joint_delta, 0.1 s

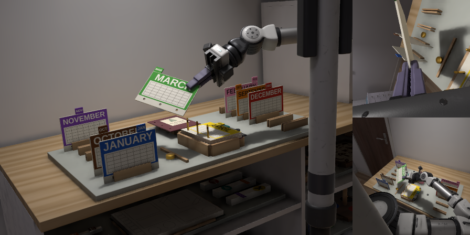R joints 47 82 -98 129 117 -34 13, 533 308 193, -25 86 -45, 62 -22 -75, 2. Torso joints 685. Base. Camera -604 544 418, 95 -16 -26, -18 -98 -8

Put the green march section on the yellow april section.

R576461464530509526516498 B500500500
